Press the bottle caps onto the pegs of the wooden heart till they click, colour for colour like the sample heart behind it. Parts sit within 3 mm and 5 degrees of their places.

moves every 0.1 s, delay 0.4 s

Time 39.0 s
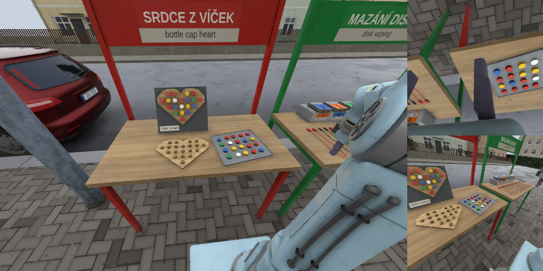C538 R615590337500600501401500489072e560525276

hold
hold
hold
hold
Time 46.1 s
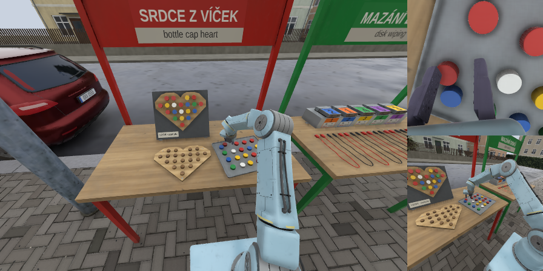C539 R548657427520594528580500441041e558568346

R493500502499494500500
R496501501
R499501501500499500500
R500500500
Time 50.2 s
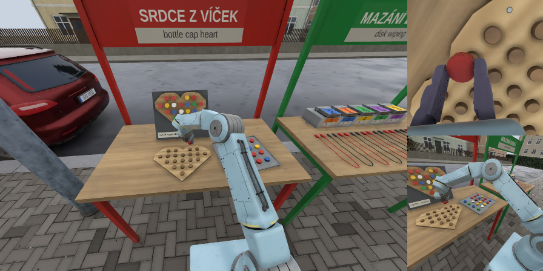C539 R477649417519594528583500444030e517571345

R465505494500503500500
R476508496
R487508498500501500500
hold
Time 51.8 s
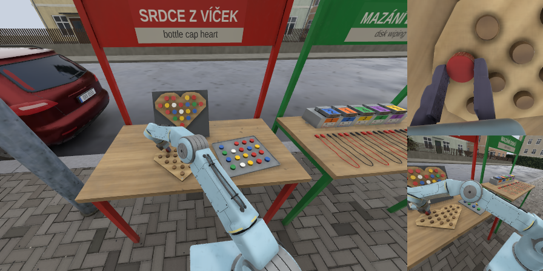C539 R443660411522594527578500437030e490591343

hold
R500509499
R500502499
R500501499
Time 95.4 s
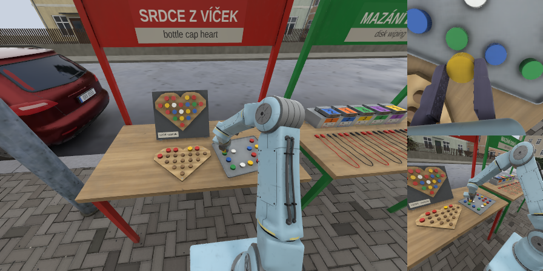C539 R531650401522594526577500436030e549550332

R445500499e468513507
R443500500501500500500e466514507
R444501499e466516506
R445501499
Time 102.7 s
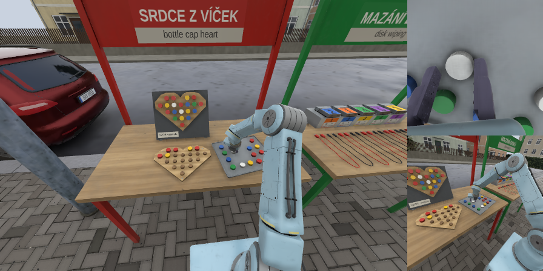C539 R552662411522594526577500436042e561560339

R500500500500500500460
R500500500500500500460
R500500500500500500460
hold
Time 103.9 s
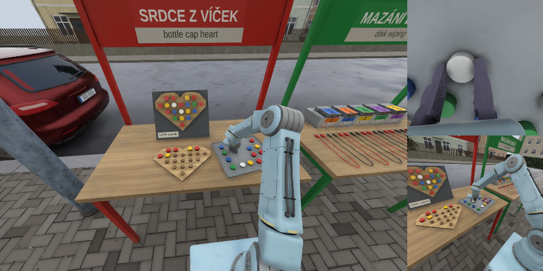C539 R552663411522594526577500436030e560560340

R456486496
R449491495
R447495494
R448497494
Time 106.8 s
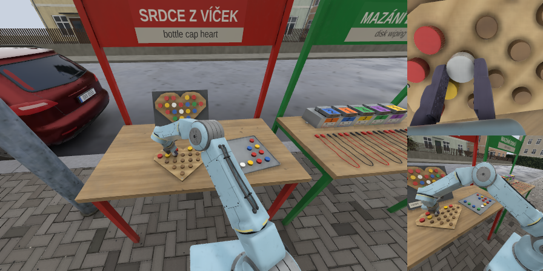C539 R456658400522594526577500437030e502573340

R500516500
R500517500
R499515500
R499509500
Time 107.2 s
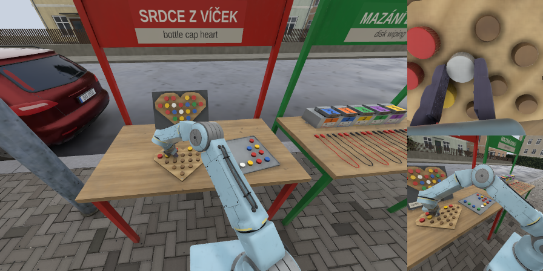C539 R456662400521594527577501436030e502576342

R499503500
R499501500
hold
hold
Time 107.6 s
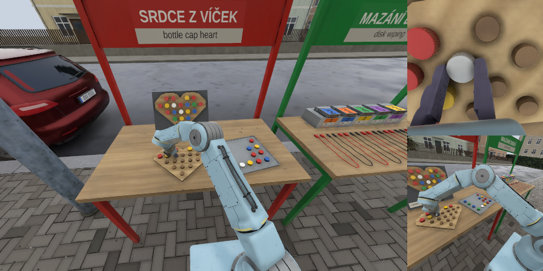C538 R455662401521594528577501436030e501576343

R500500500500500500500
hold
hold
hold
R500500500500500500511
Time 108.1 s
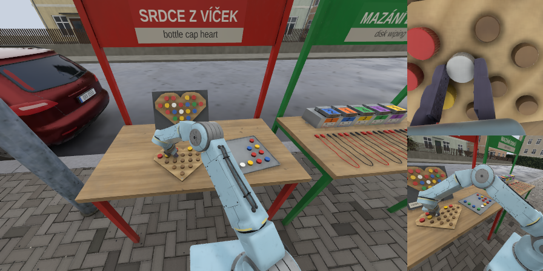C539 R456662400522594527577500436030e502575342

hold
hold
hold
R500497500
R501490499
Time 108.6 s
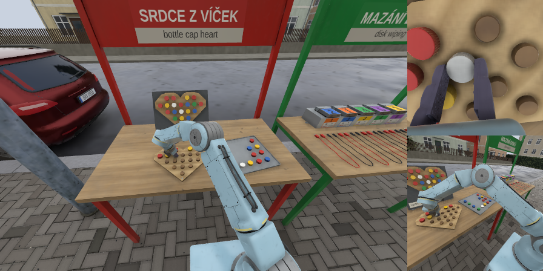C539 R456662400521594527577501436031e502575342

R505483498499500500500
R513481499
R524483500
R538486501
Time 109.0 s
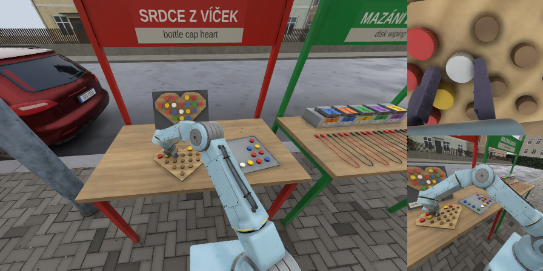C539 R456661400522594527577501436042e502575342

R548491501
R552495502
R553497501
R553498501
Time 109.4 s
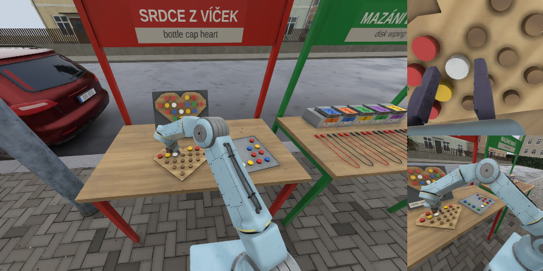C539 R462654400522594526577500436042e507568340

R552499501e534487496
R551499502e534489496
R552500502
R552500501
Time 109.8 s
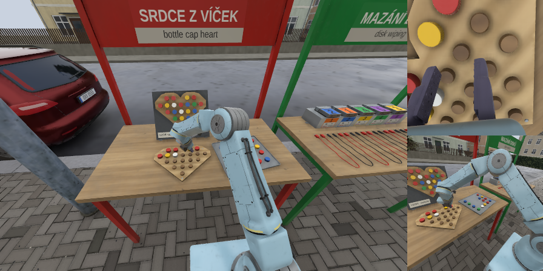C539 R483651400522594527577500436042e521559338

R551500501
R553500501
R552500501
R553500501
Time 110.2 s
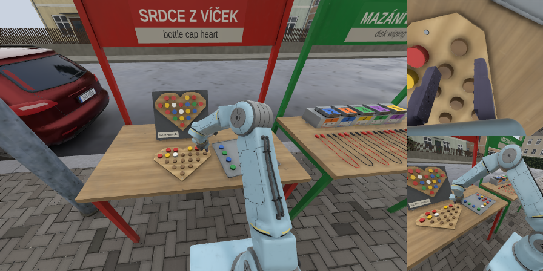C539 R506651401522594527577500436042e535554336

R552500501
R552500501
R552500501
R551501501
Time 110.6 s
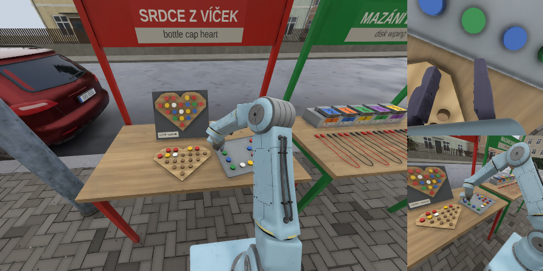C539 R529650402522594527577500436042e548550333

R551502502499500500500e531504495
R552502502e533506495
R550503501
R542505501
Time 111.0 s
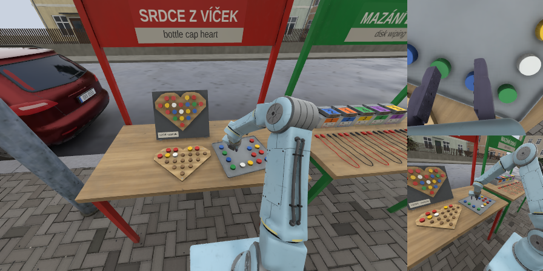C539 R552651403522594527577500436042e559549330

R534507501
R522510501
R512510500
R505506500
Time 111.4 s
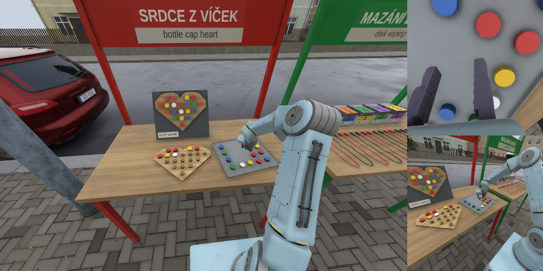C539 R574651403522594526577500436042e572551328

hold
hold
hold
R500508500
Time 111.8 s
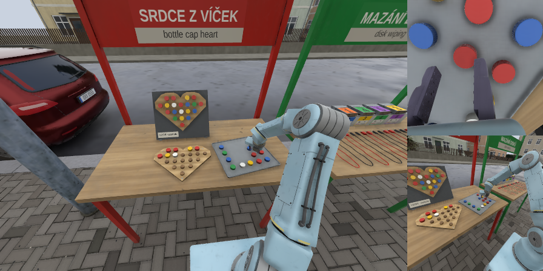C539 R584655404522594526577500437042e578554328

R500516500
R499518500
R499513500
R499509501
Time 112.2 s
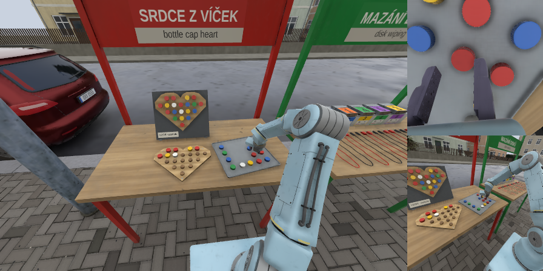C539 R585656404522594526577500436042e578555328

R499506502
R499503501
R499500500
hold
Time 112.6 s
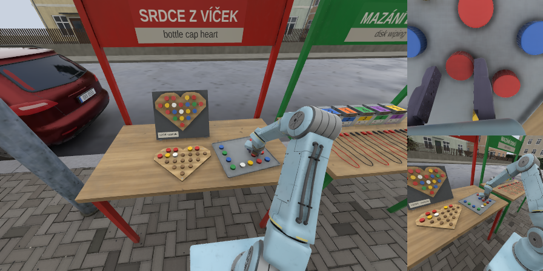C539 R585663404522594526577500436042e578558331

hold
R500500500500500500460
hold
hold
hold
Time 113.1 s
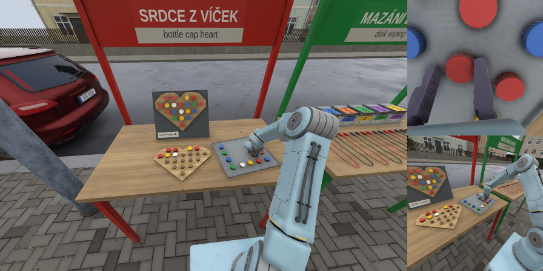C539 R584664404522594526577500436042e578559332

hold
hold
R500499500
R500492500
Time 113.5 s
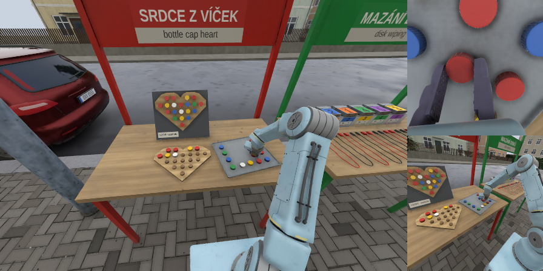C539 R584664404522594526577500436031e578559332

R499484500
R492479500
R481479500
R467482499
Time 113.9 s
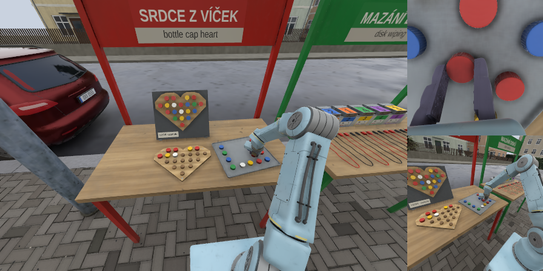C539 R584663404522594526577500436030e578558332

R456486499
R450490499
R449494499
R448497499
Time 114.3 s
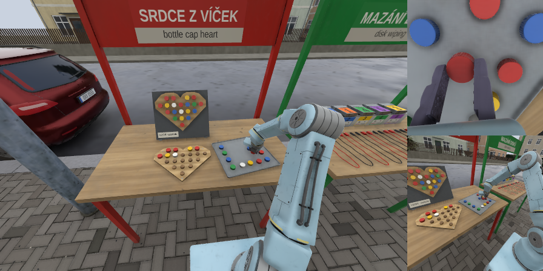C539 R580656404522594526577500436030e575554329

R448498500
R450499500
R449499499e476502506
R447499499e476504507
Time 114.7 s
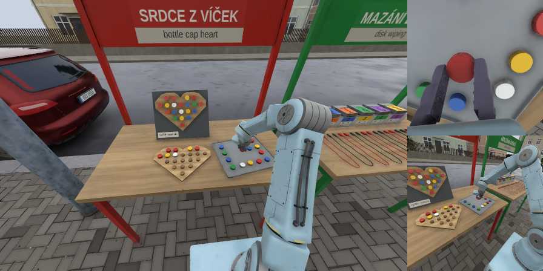C539 R560651404522594526577500436030e564550329

R449500499501500500500
R449501500
R448500500
R450500499
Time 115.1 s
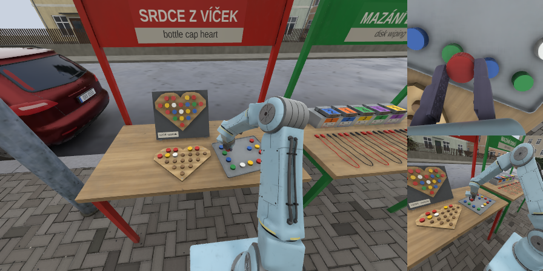C539 R537650403522594526577500436030e552550332

R448500499
R448500499
R448500499
R448501499
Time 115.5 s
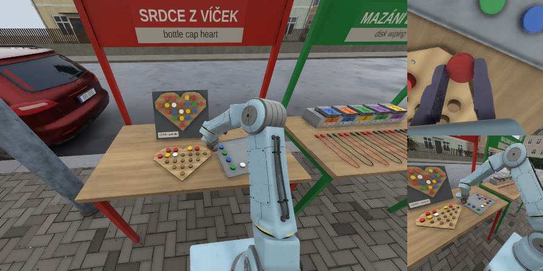C539 R515650403522594527577500436030e540553335

R450502500
R455503500
R461504500
R472506500
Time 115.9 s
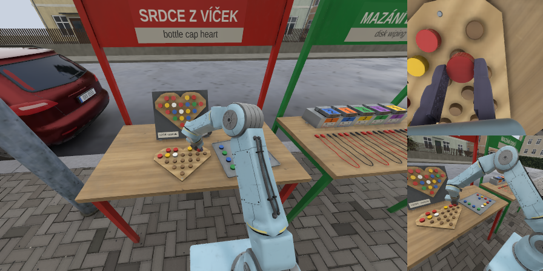C539 R492650402522594526577500436030e527557337

R483508499
R492506499
hold
hold
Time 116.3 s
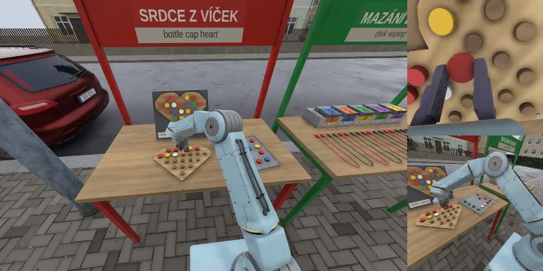C539 R473651401522594526577500436030e514564339

hold
R501508501e503505505
R501515501
R501516501
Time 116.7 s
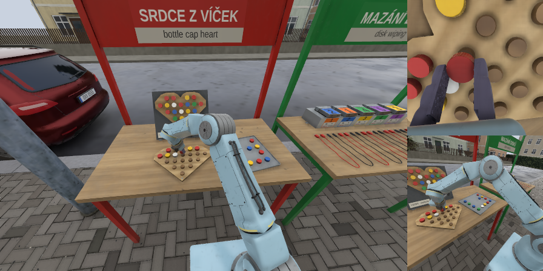C539 R468654401522594526577500436030e510566340

R500513500
R500511500
R500512500500499500500
R500512500
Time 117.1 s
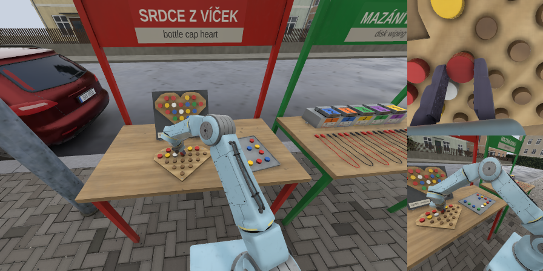C539 R468658401522594526577500436030e511568341

R500514500
R500514500
hold
R501507500
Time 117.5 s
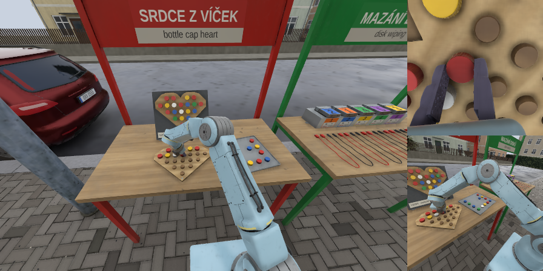C539 R468662402521594527577500437030e510571343

R501502500
R501500500
hold
hold
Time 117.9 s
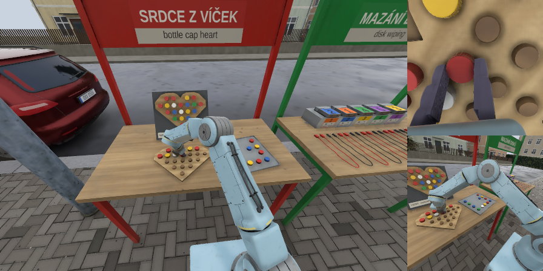C539 R468662402521594528577501437030e509571343

R500500500499500500511
hold
hold
hold
R501496500
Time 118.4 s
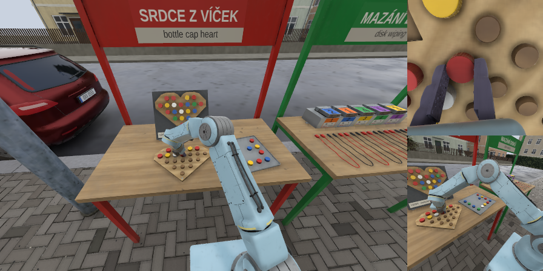C539 R468662401521594527578501437030e510570343

R502488499
R506482500
R513480503
R525482507
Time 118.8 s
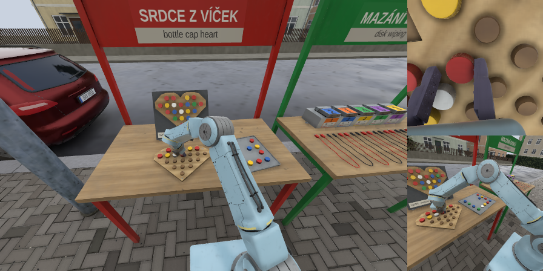C539 R468662401521594526577500437042e510571343

R537486511
R544491514
R546495515
R546498514
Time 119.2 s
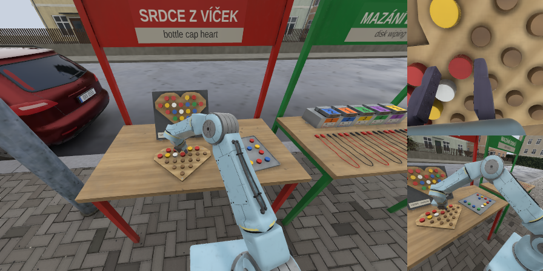C539 R472654402521594526578500437042e513566341

R548499514e530497503
R547499514e530498503
R547501515e528499503
R547502515e526501503
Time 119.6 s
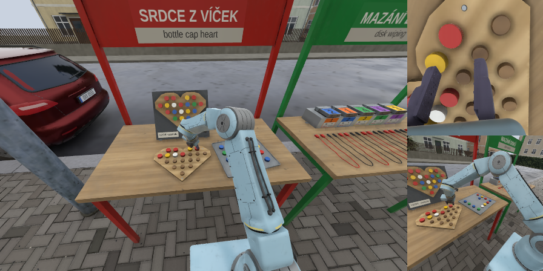C539 R491651408521594526578500437042e524561341

R547503515e526503503
R543503513e524504503
R538505511e521505503
R529508509
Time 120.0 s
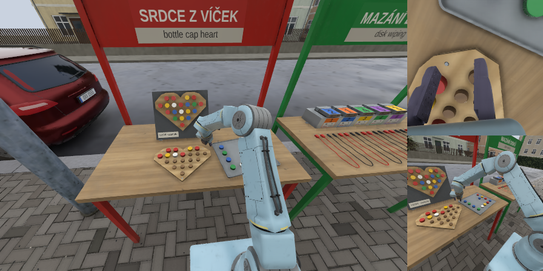C539 R512651415521594527578500437042e537560342

R517511506
R508510503
R504505501
hold
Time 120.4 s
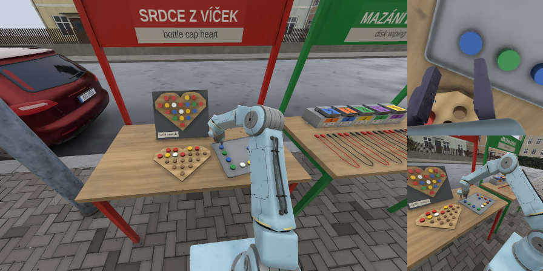C539 R530652420521594527578500437042e547562343

hold
hold
R500508499
R500516498
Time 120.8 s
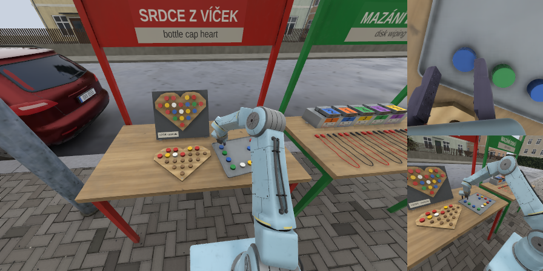C539 R533655422521594527578500437042e550564344

R500518499
R499514500
R498510500
R498506501
R499503501
